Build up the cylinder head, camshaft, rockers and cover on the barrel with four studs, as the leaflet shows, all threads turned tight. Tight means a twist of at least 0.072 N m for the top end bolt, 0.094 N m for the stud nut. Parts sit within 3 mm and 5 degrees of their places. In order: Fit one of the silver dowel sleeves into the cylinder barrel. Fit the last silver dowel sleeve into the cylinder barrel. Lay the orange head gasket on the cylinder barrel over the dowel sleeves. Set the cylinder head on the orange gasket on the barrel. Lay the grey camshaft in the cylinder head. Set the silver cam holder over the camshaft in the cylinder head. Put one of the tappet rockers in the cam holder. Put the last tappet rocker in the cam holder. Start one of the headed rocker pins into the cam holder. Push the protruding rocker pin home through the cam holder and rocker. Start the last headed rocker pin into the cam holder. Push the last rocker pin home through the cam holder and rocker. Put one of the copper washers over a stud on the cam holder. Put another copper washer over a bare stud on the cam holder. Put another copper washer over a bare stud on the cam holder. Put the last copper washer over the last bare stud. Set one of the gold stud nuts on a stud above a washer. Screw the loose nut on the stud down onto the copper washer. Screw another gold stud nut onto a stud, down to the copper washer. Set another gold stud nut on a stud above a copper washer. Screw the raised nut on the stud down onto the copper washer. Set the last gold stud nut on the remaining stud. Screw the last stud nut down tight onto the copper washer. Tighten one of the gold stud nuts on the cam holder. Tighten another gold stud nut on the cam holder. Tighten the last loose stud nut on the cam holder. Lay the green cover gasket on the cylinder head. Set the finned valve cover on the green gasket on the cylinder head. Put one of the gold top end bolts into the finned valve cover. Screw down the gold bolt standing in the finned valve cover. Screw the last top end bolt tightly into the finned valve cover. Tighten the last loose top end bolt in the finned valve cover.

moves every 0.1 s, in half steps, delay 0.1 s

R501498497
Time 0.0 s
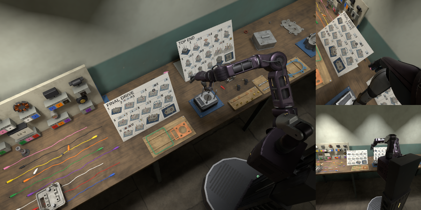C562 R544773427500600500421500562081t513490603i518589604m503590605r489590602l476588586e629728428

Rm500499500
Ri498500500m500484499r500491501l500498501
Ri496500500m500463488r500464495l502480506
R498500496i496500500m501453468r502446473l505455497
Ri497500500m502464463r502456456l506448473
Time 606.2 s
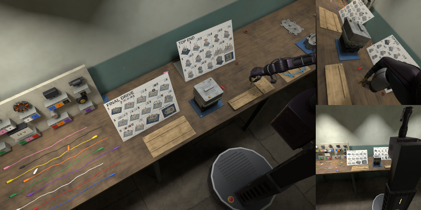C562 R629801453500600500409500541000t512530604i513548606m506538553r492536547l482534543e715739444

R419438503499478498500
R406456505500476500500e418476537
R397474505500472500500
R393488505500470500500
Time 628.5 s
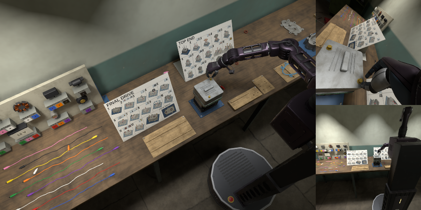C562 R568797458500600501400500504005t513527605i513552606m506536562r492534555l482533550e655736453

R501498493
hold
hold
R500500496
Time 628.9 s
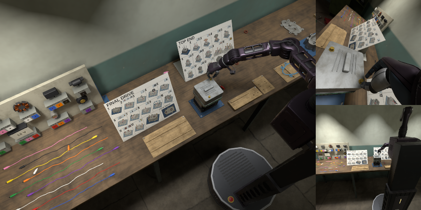C562 R568796457500600500400500504005t513527605i513552606m506536562r492534555l482533550e656735454

R500496496t500497500i500503500
R500478496
R499462498
R499470498
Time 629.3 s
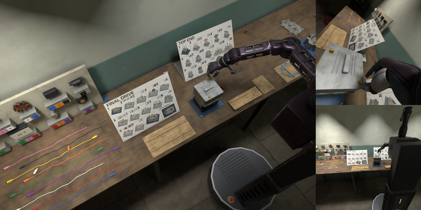C562 R569793457500600500400500504008t513525605i513554606m506536562r492534555l482533550e656734454

hold
hold
hold
Rt500499500i500502500
Rt500492501i499510501
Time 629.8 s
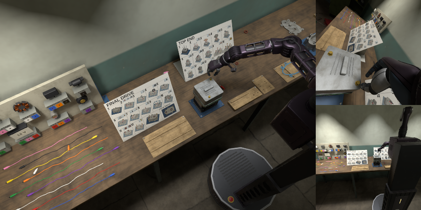C562 R568791457500600500400500504009t512524605i513555606m506536562r492534555l482533550e657732454

Rt500480501i499522501
Rt500471500i500529499
Rt500473498i500524497
Ri501514497
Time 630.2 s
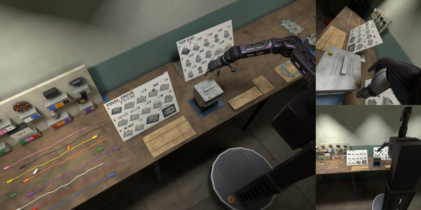C562 R569791457500600500400500504045t512501606i512580606m506536562r492534555l482533550e657732454

hold
hold
hold
R498512496500488500500t501508500i500492501
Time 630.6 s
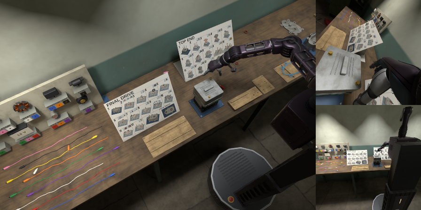C562 R569791457500600500400500504061t512490603i513589604m506536562r492534555l482533550e657732454

R496526497500476500500t501513496i500489497
R497532499500474500500t500515489i500488493
R497530499500476500500t500513487i500488486
R498516496500484500500t500511491i500489490
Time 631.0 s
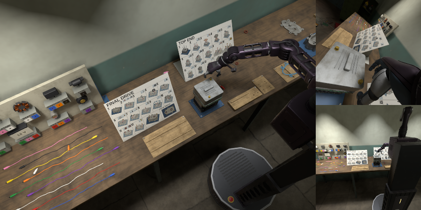C562 R568796457500600500401500488039t513505597i513575600m506536562r492534555l482533550e655737453

R498504496t501511495i501490494
Rt501510499i501490499
Rt501512499i501488500
Ri501490500
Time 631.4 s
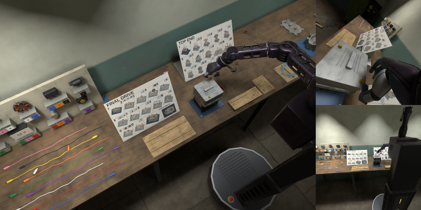C562 R568798457500600500401500483019t514517591i514562592m506536562r492534555l482533550e654739453

Ri500495500
Rt500503500i500497500
Rt500501498i502490496r500500499
Rt500497500i500499500r500500501
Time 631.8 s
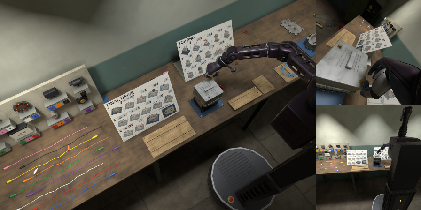C562 R568798457500600500401500483007t514525591i515554592m506536562r492534555l482533550e654739453

Rt500503498i501495498r499500500
Rt500500501i499505502r500500501
hold
Rt500499501i499504501
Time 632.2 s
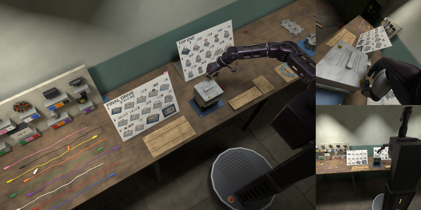C562 R568798457500600500401500483005t515526590i515551591m506536562r492534556l482533550e654739453

hold
hold
R501508497500508500500
R502520499500520500500
R501526497501520502500
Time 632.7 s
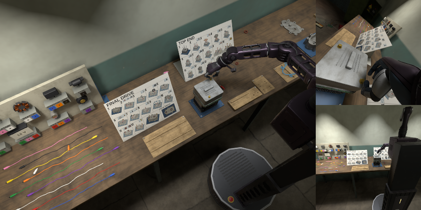C562 R568799457500600500401500486007t514525590i515554592m506536562r492534556l482533550e654740453

R501522497
R499514498500502500500
hold
hold
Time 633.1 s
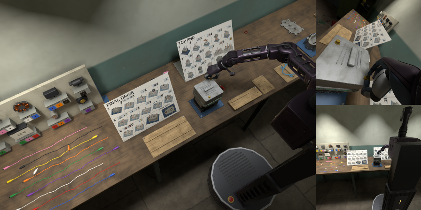C562 R568803458500600500400500494007t514525590i515554592m506536562r492534556l482533550e655741452

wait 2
Rt500505500i501495500
hold
Ri501495500
Ri500495500
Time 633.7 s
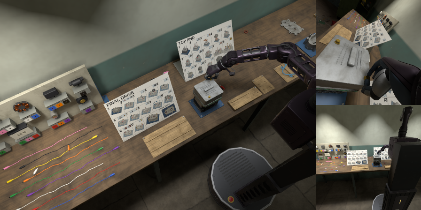C562 R568803458500600500400500494002t514529591i515550592m506536562r492534556l482533550e655741452

Rt500501498i500496498r500500499
Rt501508495i502491494m500500498r500500497l500500498
Rt502514491i503486490m500500497
Rt502515491i503486490l501500498
R502498495500502500500t502516491i503484489m500500497r500500498l501501498e501492502
R502498495500514500500m500500497r500500498e497488504
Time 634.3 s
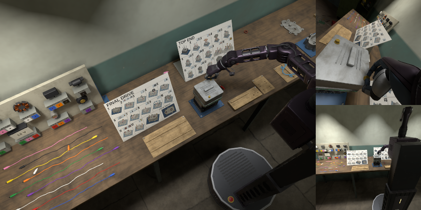C562 R568803458500600500400500494000t515530589i516548591m506537559r492534553l482533548e655741452

R501500497500528500500r500500498l500500498
R501500497500532500500m500500497r500500498l500500498
R503500496500532500500
R501500497499532498500m500500498r500500498l500500498
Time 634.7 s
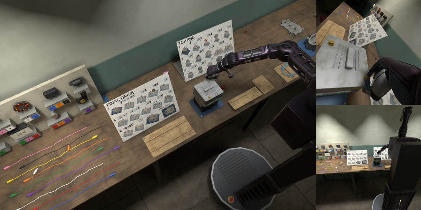C562 R568803458499600500401500511000t514530590i515548592m506537556r492534551l482533546e655739453

R501500497500532500500
R500500496500532500500m500501498r500501498l500501499e499504498
R500500496500534500500
R501498497500532500500
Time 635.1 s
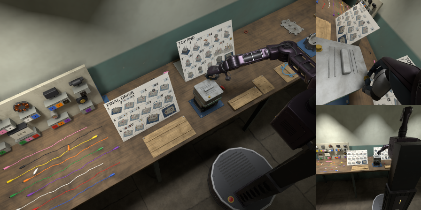C562 R568803457500600500406500535000t514530590i515548592m506537554r492534549l482533544e655740453

R500498496500532500500
R500498496500532500500r499501499l500501499
R500498496500528500500
R500498496500516500500
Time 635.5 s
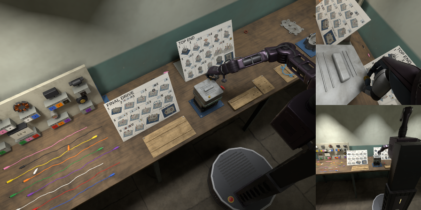C562 R569803457500600500418500557000t514530590i515548592m506538553r492535548l482535543e653742452

R500498496500506500500
hold
hold
hold
R500498496500508500500
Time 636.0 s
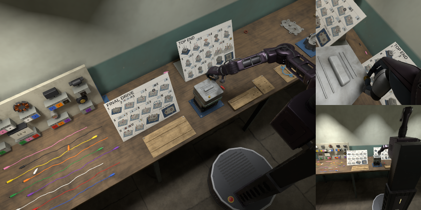C562 R569803457499600500422500563000t514530590i515548592m506538553r491536547l482535543e653743451

R500500496500516500500e487496497
R500500496502520499500
R500498496502520499500
R500498496500520500500
